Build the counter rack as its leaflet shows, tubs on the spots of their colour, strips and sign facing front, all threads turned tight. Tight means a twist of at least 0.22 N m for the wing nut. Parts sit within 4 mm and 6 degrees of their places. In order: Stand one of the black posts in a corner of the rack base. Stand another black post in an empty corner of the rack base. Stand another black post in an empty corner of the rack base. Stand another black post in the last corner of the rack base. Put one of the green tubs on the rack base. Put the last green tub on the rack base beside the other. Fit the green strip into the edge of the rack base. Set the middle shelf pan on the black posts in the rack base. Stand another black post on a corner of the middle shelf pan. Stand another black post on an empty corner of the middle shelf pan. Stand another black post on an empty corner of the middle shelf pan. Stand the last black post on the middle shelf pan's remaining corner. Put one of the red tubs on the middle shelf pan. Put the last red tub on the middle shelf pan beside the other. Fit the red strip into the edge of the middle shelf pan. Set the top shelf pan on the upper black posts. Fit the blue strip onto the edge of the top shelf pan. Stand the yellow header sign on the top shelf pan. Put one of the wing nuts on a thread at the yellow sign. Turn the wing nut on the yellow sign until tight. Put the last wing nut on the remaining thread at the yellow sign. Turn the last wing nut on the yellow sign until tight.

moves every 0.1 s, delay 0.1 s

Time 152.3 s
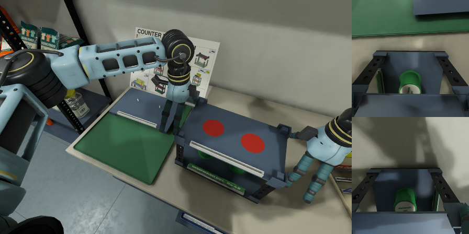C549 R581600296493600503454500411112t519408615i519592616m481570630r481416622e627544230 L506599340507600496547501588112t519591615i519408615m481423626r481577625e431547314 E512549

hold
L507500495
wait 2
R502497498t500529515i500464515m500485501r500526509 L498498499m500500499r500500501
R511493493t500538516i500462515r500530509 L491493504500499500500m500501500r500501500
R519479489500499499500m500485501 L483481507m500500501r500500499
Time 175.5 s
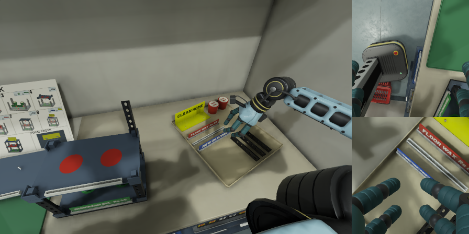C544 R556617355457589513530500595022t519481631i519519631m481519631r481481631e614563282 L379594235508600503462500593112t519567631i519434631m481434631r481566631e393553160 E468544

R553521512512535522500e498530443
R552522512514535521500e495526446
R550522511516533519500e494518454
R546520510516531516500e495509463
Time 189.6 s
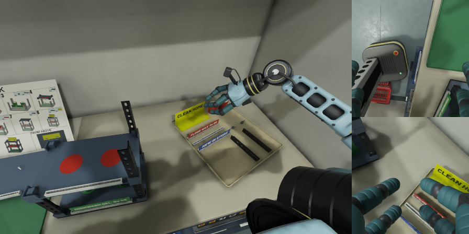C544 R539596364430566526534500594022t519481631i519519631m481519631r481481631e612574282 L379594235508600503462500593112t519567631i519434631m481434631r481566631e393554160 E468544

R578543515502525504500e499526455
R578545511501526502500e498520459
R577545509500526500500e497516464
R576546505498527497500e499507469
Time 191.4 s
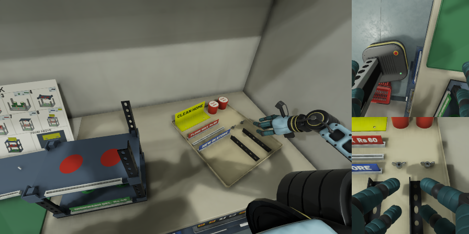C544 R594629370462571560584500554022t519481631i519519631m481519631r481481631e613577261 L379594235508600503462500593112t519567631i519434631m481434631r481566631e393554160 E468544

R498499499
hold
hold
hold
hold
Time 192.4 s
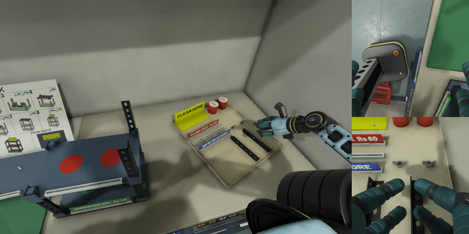C544 R593631370462571560584500554010t519486629i519512629m481511629r481487629e613577262 L379594235508600503462500593112t519567631i519434631m481434631r481566631e393554161 E468544

R500532499t500506498i500491496m500490496r500509497
R500533499t500497502i500503502m500504502r500497502e494515505
R500530499t500497502i500507503m500508503r500494503
R500523499500500500500r500493503
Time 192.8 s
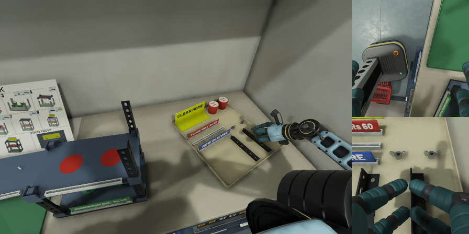C544 R593641370462570560584500554003t519488629i519508628m481508628r481491629e612580263 L379594235508600503462500593112t519567631i519434631m481434631r481566631e393554160 E468544

R500517499t500498501
Ri500503501
hold
hold
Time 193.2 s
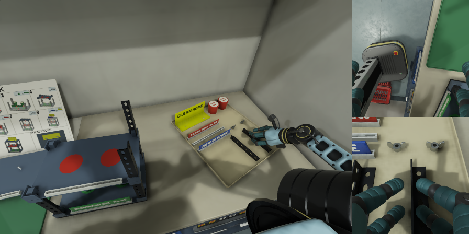C544 R593646369462570560584500554013t519485631i519515631m481515631r481485631e611583264 L379594235508600503462500593112t519567631i519434631m481434631r481566631e393554160 E468544

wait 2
Rm500487495r500513495
hold
Rm500487494r500513494
Rm500488493r500512493
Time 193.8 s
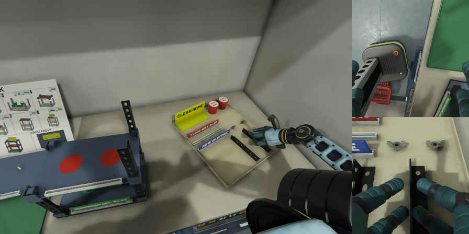C544 R593646369462571560584500554014t519485631i519515631m481507628r481493628e611583264 L379594235508600503462500593112t519567631i519434631m481434631r481566631e393554160 E468544

hold
Rm500488494r500512494
hold
hold
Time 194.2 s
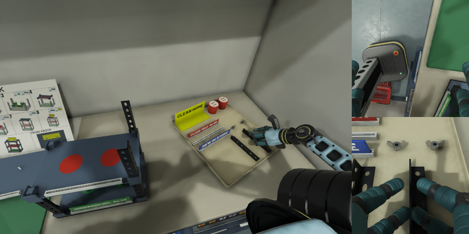C544 R593646369462570560584500554014t519485631i519515631m481507628r481493628e611583264 L379594235508600503462500593112t519567631i519434631m481434631r481566631e393554160 E468544

hold
R500492500
R499482500
R494465500499501500500
R486451501497503499500e511473496
R472439502494507497500e513464501
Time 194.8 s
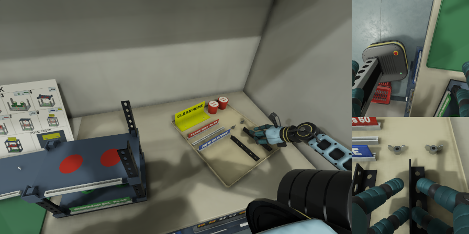C544 R592641369462571560585500553014t519485631i519515631m481507628r481493628e613578263 L379594235508600503462500593112t519567631i519434631m481434631r481566631e393554160 E468544

R457433504492511495500e512463510
R446431506490514495500e509466522
R440431507489516495500e505471534
R438431507488517495500e500476547
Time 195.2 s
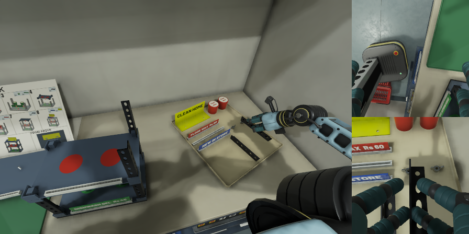C544 R583623371470576557589500546014t519485631i519515631m481507628r481493628e615570265 L379594235508600503462500593112t519567631i519434631m481434631r481566631e393554161 E468544

R437432507487518495500e494476560
R434435506486519495500e486474572
R430439504485520496500e475468582
R425445502483521496500e463462587
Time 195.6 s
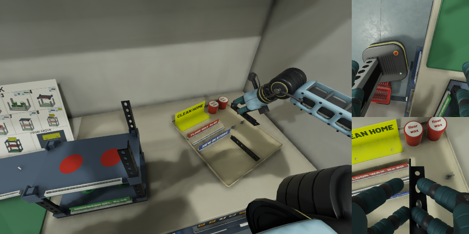C544 R564604373484585551596501529014t519485631i519515631m481507628r481493628e615563281 L379594235508600503462500593112t519567631i519434631m481434631r481566631e393554160 E468544

R422450501482523497500
R419453499481523497500
R417456497481524498500
R415460495480524500500
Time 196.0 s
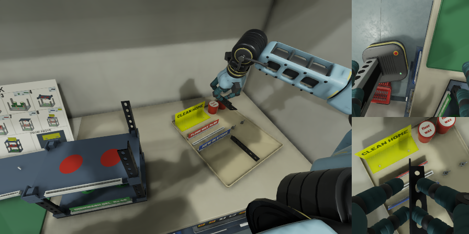C544 R539587374499594534600500503014t519485631i519515631m481507628r481493628e597547312 L379594235508600503462500593112t519567631i519434631m481434631r481566631e393554160 E468544

R414465492480524502500
R414469490480525503500
R413473489480525505500
R413477487480525506500
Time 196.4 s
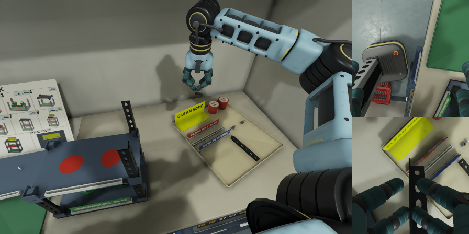C544 R514576371504599513597499477014t519485631i519515631m481507628r481493628e572536326 L379594234508600503462500593112t519567631i519434631m481434631r481566631e394554160 E468544

R413481485480525508500
R413486482481526509500
R413490480481526511500
R414494478482526512500
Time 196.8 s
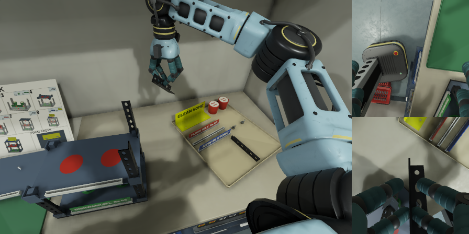C544 R490571368498600493589498455014t519485631i519515631m481507628r481493628e553534329 L379594234508600503462500593112t519567631i519434631m481434631r481566631e394554160 E468544

R415498476483526514500
R417503474484526515500
R418507472485527516500
R419510470486527517500e468512493
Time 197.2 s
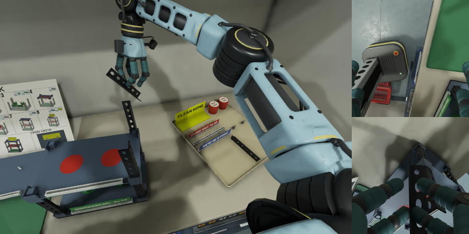C544 R463570360482596477574498432014t519485631i519515631m481507628r481493628e533535328 L379594234508600503462500593112t519567631i519434631m481434631r481566631e394554160 E468544

R420513469487527518500
R422516467488526519500
R424520465489525519500
R426524463491525520500
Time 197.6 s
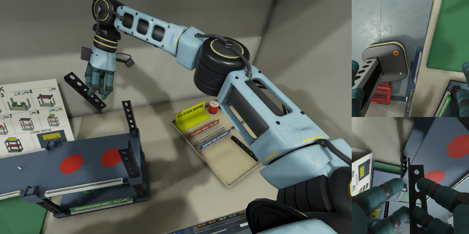C544 R437573351460587472553497415014t519485631i519515631m481507628r481493628e524539326 L379594234508600503462500593112t519567631i519434631m481434631r481566631e394554160 E468544

R429527461492524520500
R436529464494522519500
R445530468495519517500
R462529477497514513500
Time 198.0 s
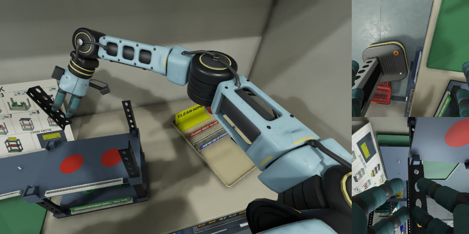C544 R414581340438575478530497405014t519485631i519515631m481507628r481493628e520546325 L379594234508600503462500593112t519567631i519434631m481434631r481566631e394554160 E468544

R479526486
R492518493
hold
R502504500
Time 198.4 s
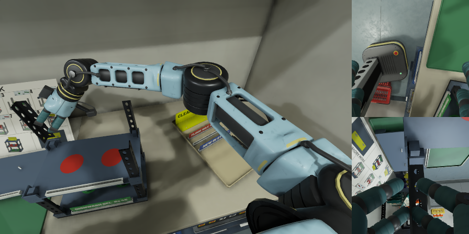C544 R404589334429568483519496402014t519485631i519515631m481507628r481493628e518551324 L379594234508600503462500593112t519567631i519434631m481434631r481566631e395554160 E468544

R502501500
hold
hold
hold
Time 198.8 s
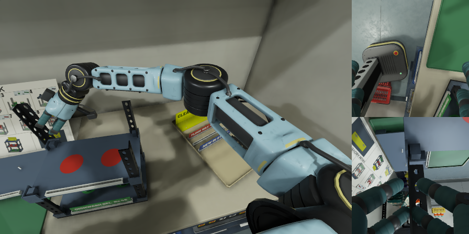C544 R404591334428567484519497402014t519485631i519515631m481507628r481493628e518551324 L379594234508600503462500593112t519567631i519434631m481434631r481566631e395554160 E468544

hold
R503499500
R504498500
hold
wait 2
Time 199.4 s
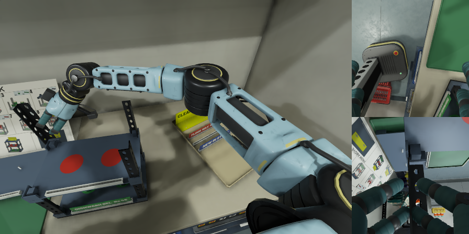C544 R404591334428567484519497402014t519485631i519515631m481507628r481493628e519551325 L379594234508600503462500593112t519567631i519434631m481434631r481566631e394554160 E468544

R502499499
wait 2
R503500499
R504501499500501501500
R505503498
R505505498499501502500
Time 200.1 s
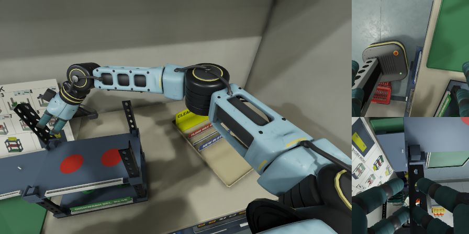C544 R404591334428567484518497402014t519485631i519515631m481507628r481493628e519551325 L379594234508600503462500593112t519567631i519434631m481434631r481566631e395554160 E468544

R505505499
R504506499
R503506499
R502506499
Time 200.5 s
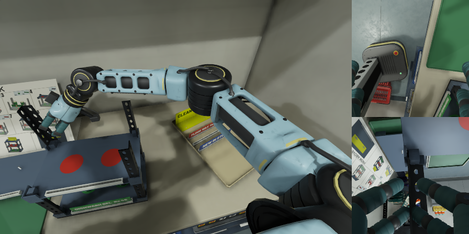C544 R405593334427566484518496402014t519485631i519515631m481507628r481493628e521552326 L379594234508600503462500593112t519567631i519434631m481434631r481566631e394554160 E468544

R502507499
R501508500
R501510500
R500500500500500500500
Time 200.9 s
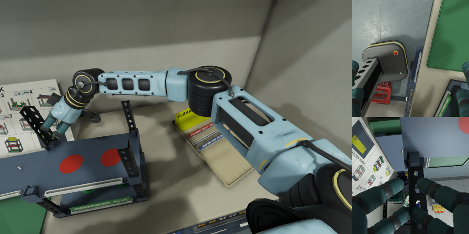C544 R405594334426565484518497402014t519485631i519515631m481507628r481493628e520553326 L379594235508600503462500593112t519567631i519434631m481434631r481566631e394554160 E468544

R500499499500500499500
hold
hold
hold
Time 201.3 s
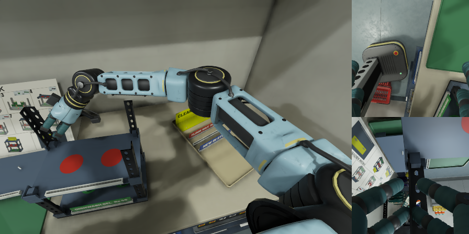C544 R405594334427566484518496402014t519485631i519515631m481507628r481493628e521553325 L379594234508600503462500593112t519567631i519434631m481434631r481566631e395554160 E468544

hold
hold
hold
hold
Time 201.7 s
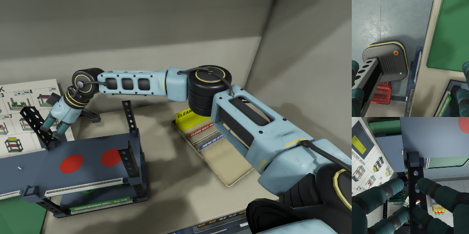C544 R405594334427566484518496402014t519485631i519515631m481507628r481493628e521553326 L379594234508600503462500593112t519567631i519434631m481434631r481566631e394554160 E468544

hold
R502496499
R502494499
hold
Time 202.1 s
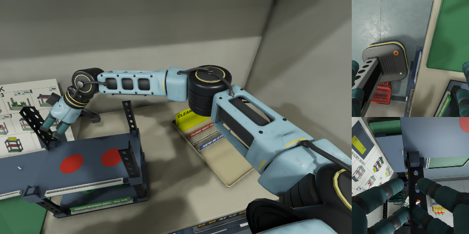C544 R405593334427566484518496402014t519485631i519515631m481507628r481493628e521553326 L379594234508600503462500593112t519567631i519434631m481434631r481566631e395554160 E468544

R501496500
hold
hold
hold
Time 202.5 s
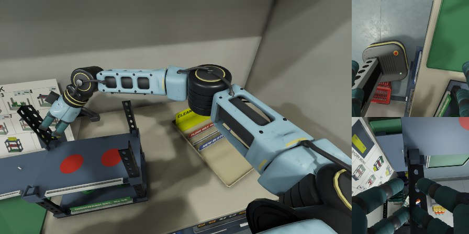C544 R405592334427566484518496402014t519485631i519515631m481507628r481493628e521552326 L379594234508600503462500593112t519567631i519434631m481434631r481566631e395554160 E468544

hold
R502498499500500499500
R502497499501501497500
R501497499501501495500
R501498498501501494500
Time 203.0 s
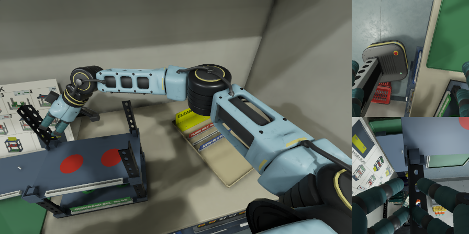C544 R405592334427567484518496402014t519485631i519515631m481507628r481493628e520552326 L379594234508600503462500593112t519567631i519434631m481434631r481566631e394554160 E468544

R501500498501501495500
R502503499
R502505499
R502506500
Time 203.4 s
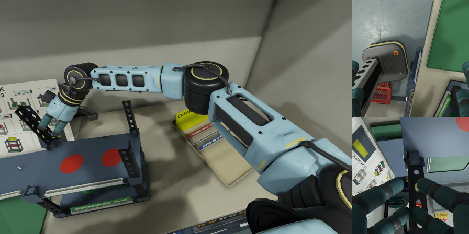C544 R405592334431571486516496401014t519485631i519515631m481507628r481493628e518550325 L379594234508600503462500593112t519567631i519434631m481434631r481566631e395554160 E468544

R502507500
R501509500
R500510499
R500499500500500500500
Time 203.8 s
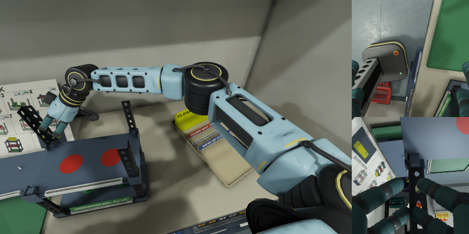C544 R405593334430571486516497401014t519485631i519515631m481507628r481493628e518551325 L379594235508600503462500593112t519567631i519434631m481434631r481566631e394554160 E468544

R500498499500500499500
hold
hold
hold
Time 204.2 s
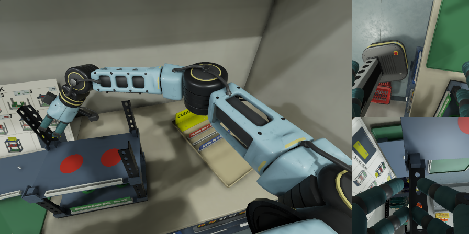C544 R405593334431571486516497401014t519485631i519515631m481507628r481493628e518551324 L379594235508600503462500593112t519567631i519434631m481434631r481566631e394554160 E468544

hold
R502496499
R501495499
R501495499
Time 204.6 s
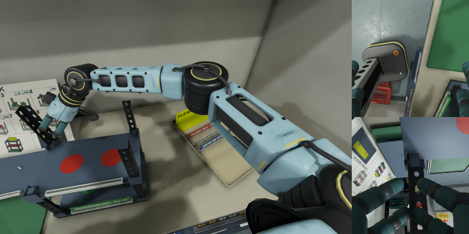C544 R405593334431571486516497401014t519485631i519515631m481507628r481493628e518550324 L379594234508600503462500593112t519567631i519434631m481434631r481566631e394554160 E468544

hold
hold
hold
hold
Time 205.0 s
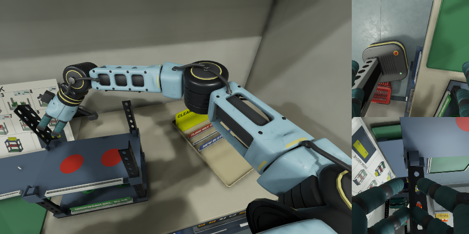C544 R405592334431571486516497401014t519485631i519515631m481507628r481493628e518550324 L379594234508600503462500593112t519567631i519434631m481434631r481566631e395554160 E468544

hold
R501500499500500502500
R499501499500499504500
R499503499
R500505499500499503500
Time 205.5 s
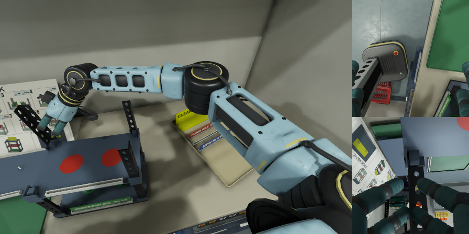C544 R405592334430570486516497401014t519485631i519515631m481507628r481493628e518550325 L379594234508600503462500593112t519567631i519434631m481434631r481566631e395554160 E468544

R501506499
R501506499
R501506499
R502506499500500501500
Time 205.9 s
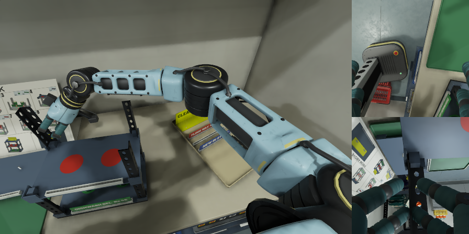C544 R404594334429569486517497402014t519485631i519515631m481507628r481493628e519552325 L379594234508600503462500593112t519567631i519434631m481434631r481566631e394554160 E468544

R502506499
R502506500
R502506500
R502506500
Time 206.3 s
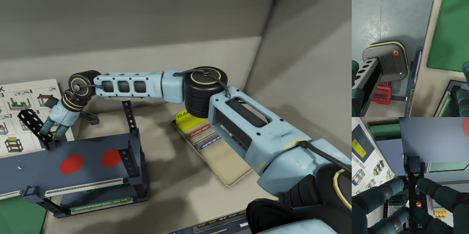C544 R404597334428568486517497402014t519485631i519515631m481507628r481493628e519554325 L379594234508600503462500593112t519567631i519434631m481434631r481566631e394554160 E468544

R502506499
R502506499
hold
hold
